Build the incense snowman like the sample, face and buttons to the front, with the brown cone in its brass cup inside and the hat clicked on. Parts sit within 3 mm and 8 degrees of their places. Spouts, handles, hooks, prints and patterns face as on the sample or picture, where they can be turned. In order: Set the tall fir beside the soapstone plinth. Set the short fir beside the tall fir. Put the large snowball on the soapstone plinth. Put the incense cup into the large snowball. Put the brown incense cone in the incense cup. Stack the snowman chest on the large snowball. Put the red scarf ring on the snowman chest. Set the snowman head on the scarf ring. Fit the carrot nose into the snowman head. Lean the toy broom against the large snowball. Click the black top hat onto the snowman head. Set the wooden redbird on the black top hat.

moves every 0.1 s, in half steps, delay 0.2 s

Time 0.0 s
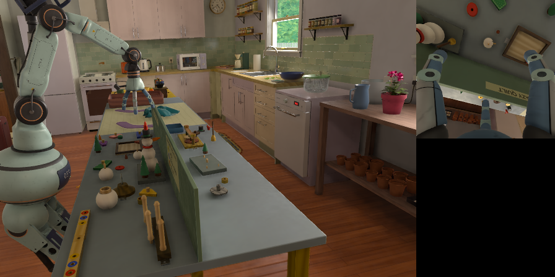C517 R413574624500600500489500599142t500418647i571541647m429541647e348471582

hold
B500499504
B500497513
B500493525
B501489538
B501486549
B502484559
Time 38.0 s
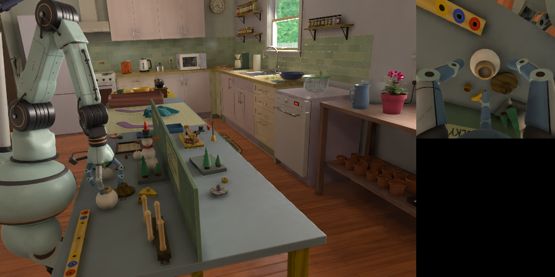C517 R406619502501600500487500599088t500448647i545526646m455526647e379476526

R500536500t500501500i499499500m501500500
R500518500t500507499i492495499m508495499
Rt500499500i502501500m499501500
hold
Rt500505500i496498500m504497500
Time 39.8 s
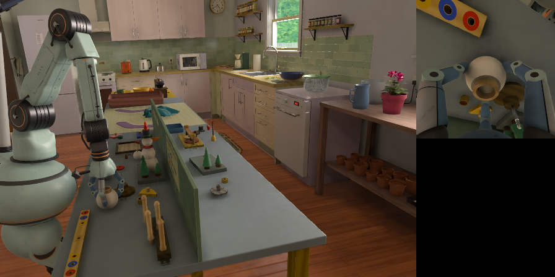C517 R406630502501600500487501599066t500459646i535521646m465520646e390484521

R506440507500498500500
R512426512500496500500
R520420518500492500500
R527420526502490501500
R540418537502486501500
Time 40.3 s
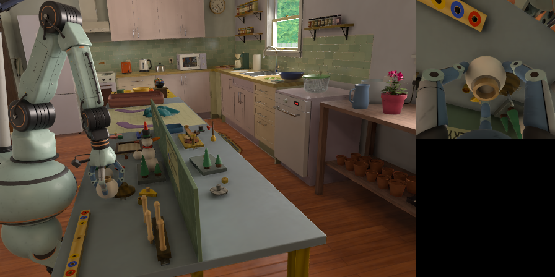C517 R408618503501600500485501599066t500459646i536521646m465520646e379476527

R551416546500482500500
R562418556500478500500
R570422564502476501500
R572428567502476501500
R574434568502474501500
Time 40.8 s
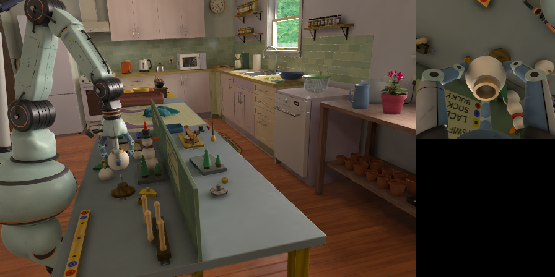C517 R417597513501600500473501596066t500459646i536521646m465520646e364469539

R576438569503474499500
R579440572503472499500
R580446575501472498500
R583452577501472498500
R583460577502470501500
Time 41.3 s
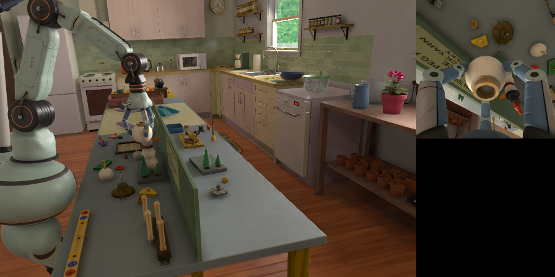C517 R437578532500600500450500587066t500459646i536521646m465520646e365469543

R587468578502470501500
R588478581503470499500
R590484582503470499500
R590494582503468499500
R591504583503468499500
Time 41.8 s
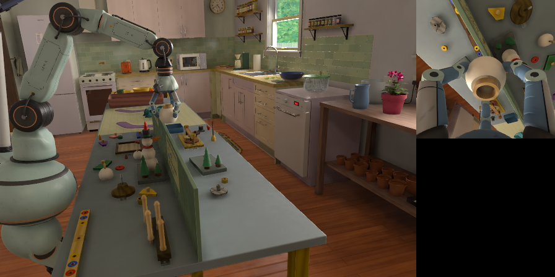C517 R462566557500600500426500567066t500459646i536521646m465520646e380477549

R588520581501470498500
R581538576501472498500
R570554564503476499500
R555564548503482499500
R540574532502488496500
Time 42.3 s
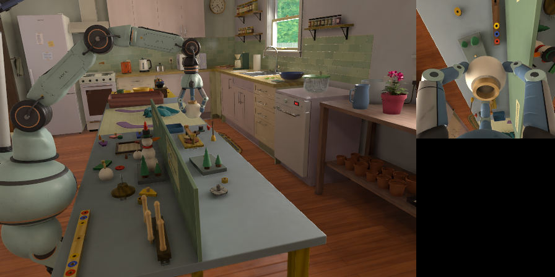C517 R486569579499600500410499543066t500459646i536521646m465520646e402497558

R526578521502492496500
R515582511501496498500
R510586507501498498500
R505588503
R502586501
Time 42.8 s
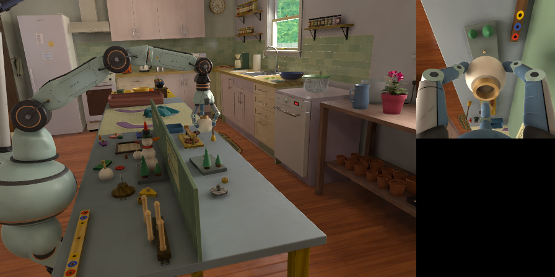C517 R495589588499600501405499532066t500459646i536521646m465520646e413514563

R500584500500500500500
R500580500
R501560498
R499538497
R498518499
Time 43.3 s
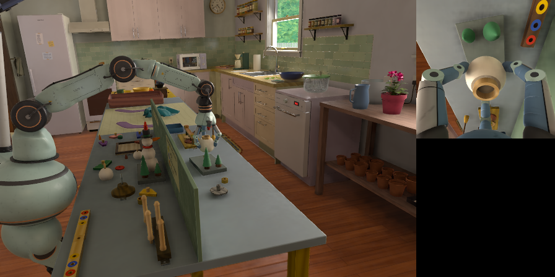C517 R496613589499600501405499532066t500459646i536521646m465520646e417523565

hold
hold
hold
R502502501
R502506501
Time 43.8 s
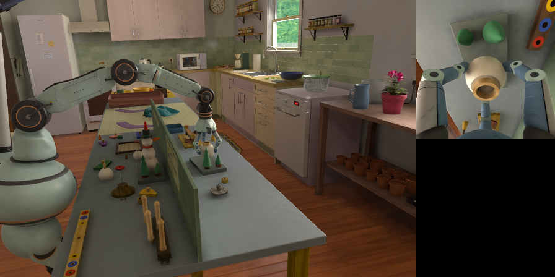C517 R496618589500600501405499532066t500459646i536521646m465520646e418526565

R499510502m532484487
R499510502
R499510502
R500510500
R500510500i468482486
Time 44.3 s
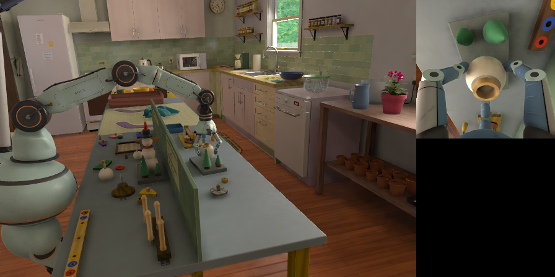C517 R496621589500600501405499532066t500459646i536520646m465521646e418527565

R500510500
R500512500
R500516500
R500522500
R500526500
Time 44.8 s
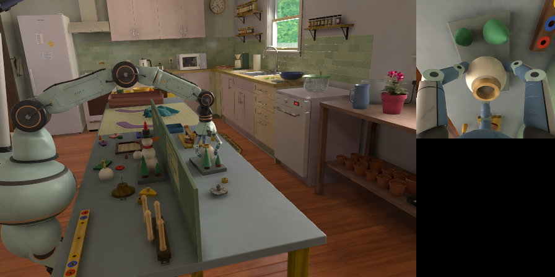C517 R496622589500600501405499532066t500459646i536521646m465521646e418528565

R500500500i468482487m530482487
hold
hold
hold
hold
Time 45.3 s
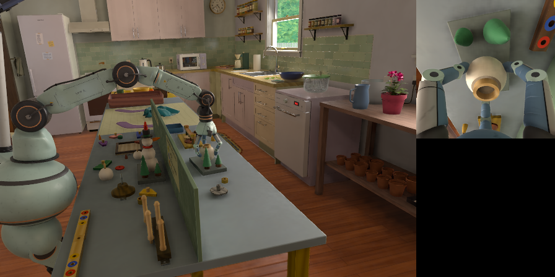C517 R496622589500600501405499532066t500460646i536521646m465521646e418528565

hold
R500504500500496500500
R500506500500490500500
R500508500500486500500i469481488m531483487
R500512500500482500500
R500516500500482500500
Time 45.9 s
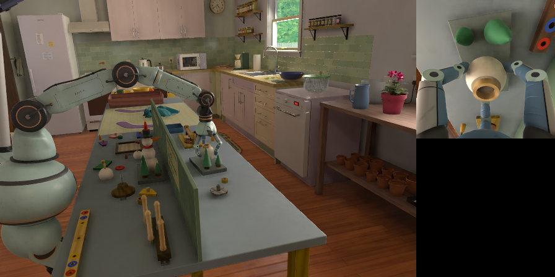C517 R496622589500600501404499529066t500460646i535521645m465520646e418528565

R500518500500482500500
R500522500499482502500
R500526500499480502500
R500526500500480500500
R500524500500482500500
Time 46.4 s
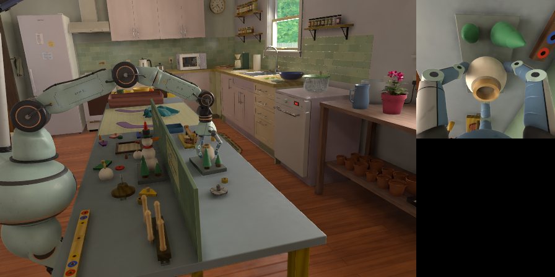C517 R496622589500600501401500513066t500460646i536521645m465521646e419529565

R502524501500484500500
R502524501499484502500
R502522501499488502500
hold
hold
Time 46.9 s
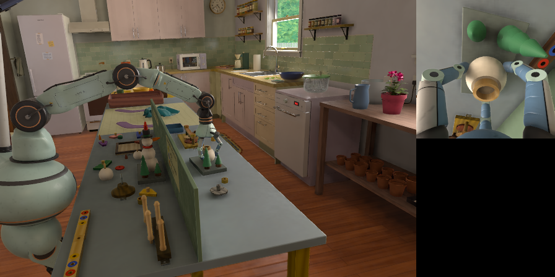C517 R496624589499600501400499496066t500460646i536521645m465521646e419530566

hold
R500520500500504500500
R500522500500512500500
R501524498500520500500
R500526500500526500500
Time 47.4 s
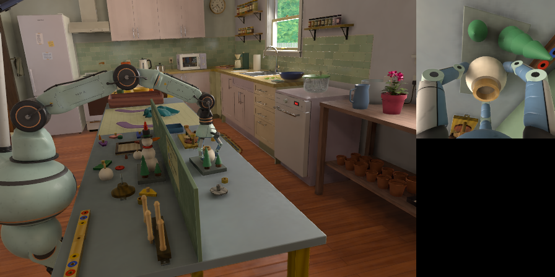C517 R496625589499600501400499495066t500460646i536521645m465521646e419530566

R500524500500526500500
R500524500500522500500
R502526501499514502500
hold
hold
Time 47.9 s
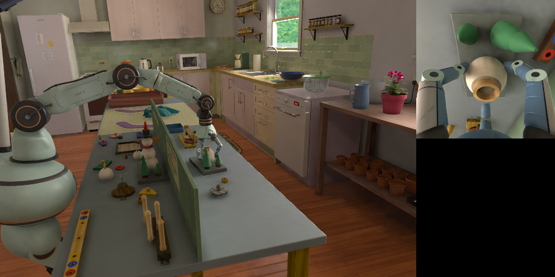C517 R496626589500600502401500517066t500460646i536521645m465521646e419530565

R500514500
R500506500t500518495i475486492m523485492
R500504500t500506499i491495499m508495499
Rt500499500i501500500m499501500
Rt500497500i503501500m498502500
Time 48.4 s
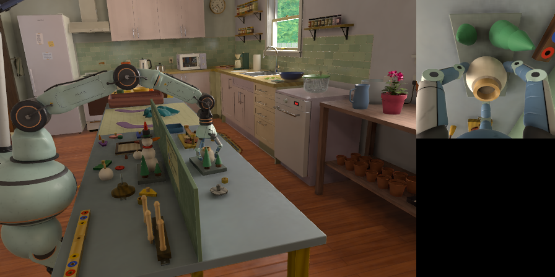C517 R496625589499600501402499518066t500460646i536521646m465521646e419530565

Rt500496500i504502500m497503500
Rt500491500i507504500m493504500
Rt500492501m493503501
Rt500495501i504502501m495502501
Rm498500500
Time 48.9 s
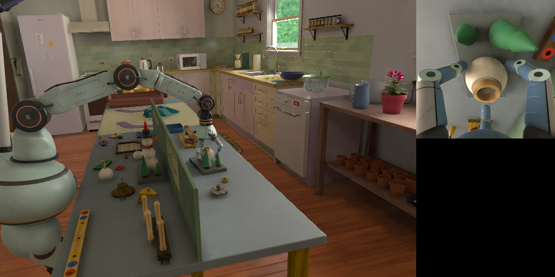C517 R496626589499600501402499518080t500453646i542524646m460525646e419530566

hold
R500498500i499499500
R500482500
R501462498i499500500
R498440495500502500500
R494424493500504500500
R489416486500508500500
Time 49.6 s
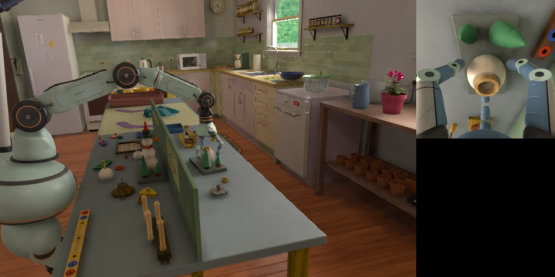C517 R496622589499600501402499518085t500449647i544525647m456525646e418528565

R485416480500512500500
R480418473500516500500
R470420464499520502500t500506500i495497500m505497500
R460416448499528502500t500512500i490494500m511494500
R450418432499536502500t500512500i490494500
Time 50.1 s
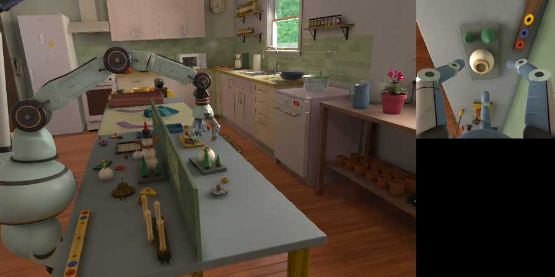C517 R493600584500600502404500527085t500449647i544526647m456525646e412512562

R441426424500542500500t500512500i490494500m510494500
R437438417500546500500t500512500i489494500m510494500
R432448409499548502500t500511500i490494500m510494500
R432462406496550503500t500506500i495497500m504498500
R428474404496552503500t500503500i496497500m504498500
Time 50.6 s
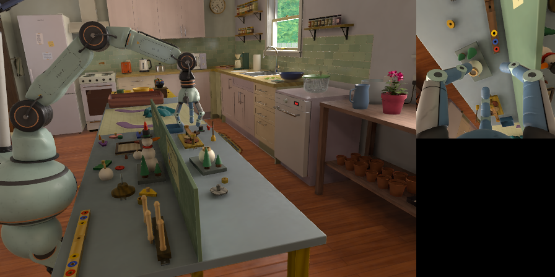C517 R481580568501600502416500555059t500464647i533519647m467519646e396489552

R427486402499554502500t500503499i496497499m503498499
R427500402499554502500t500507498i491495497m508495498
R429514402499554502500t500501500i499500500m501499500
R429528402499554502500t500498501
R431542408497550501500
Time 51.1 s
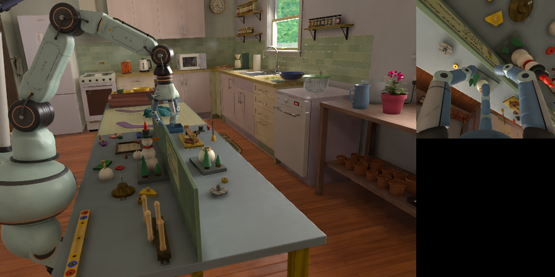C517 R460573539501600501457499590036t500475646i522513646m477513646e379476543

R436558415497546501500m499501501
R444570423499542502500i501500500
R456576439499534502500
R468578456497524501500
R477582469497516501500
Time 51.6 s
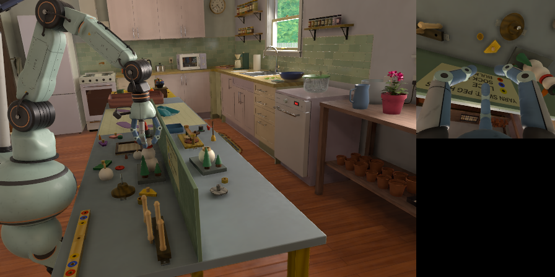C517 R442586514501600501502499600038t500473647i523514647m476514647e374473536

R483584479499512502500
R489586486500508500500
R494586493498504499500
R497584496
R500580500
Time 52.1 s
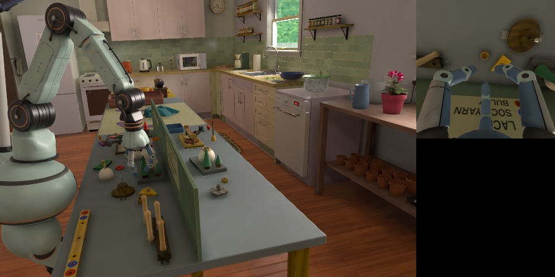C517 R436608506500600501518499598038t500473647i523513647m477514647e385479530

R500562500
R500542500
R500520500
hold
hold
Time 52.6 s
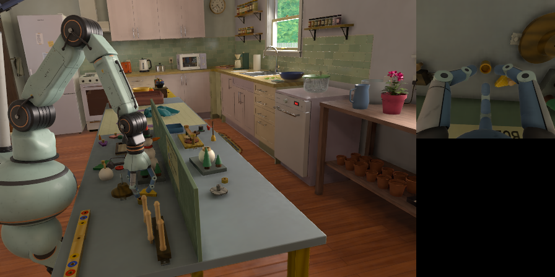C517 R436627505500600500518500598038t500473647i523513647m477514647e397489526

R500512500
R500526500
R500528500
R500524500
R498514499
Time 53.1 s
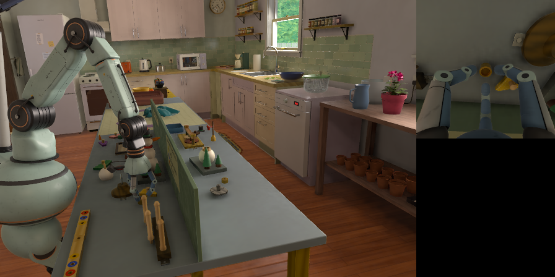C517 R436631505500600500518500598038t500473647i523513647m477514647e400491526

hold
hold
Rt500507500i495497500m505497500
Rt500513500i490494500m511494500
Rt500513500i490494500m511494500
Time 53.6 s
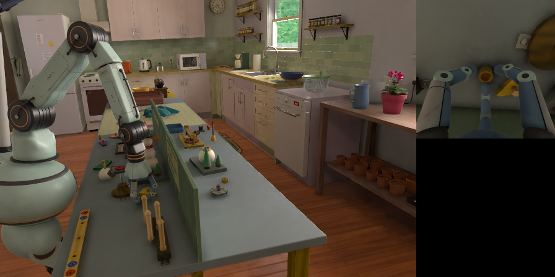C517 R436634505501600500518500598038t500473647i523513647m477514647e402493525

Rt500503499i497498499m503498499
Rt500503497i494497496m505497496
Rt500507495i490494494m509494494
Ri489494494m510494494
Ri490494495m510495495
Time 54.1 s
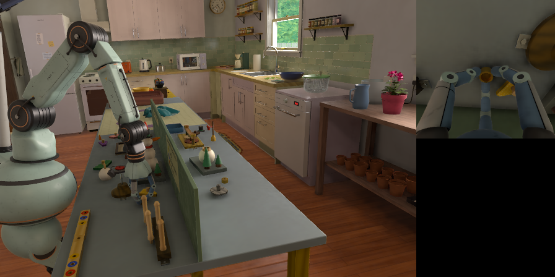C517 R436634505501600500518500598024t500481647i518510647m483510647e402493525

hold
Rm510496496
hold
R500496500
R500482500
R500462500
